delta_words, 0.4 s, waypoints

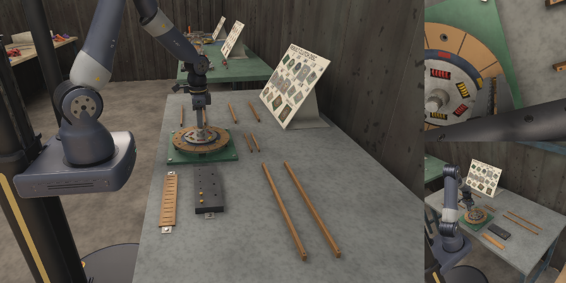R -61 442 1019, 0 100 0, -7 0 100, 7. Base. Camera 498, -1 46 89, 100 3 0

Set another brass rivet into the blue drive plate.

R down 4 tipaway 0 close 7 B500500500
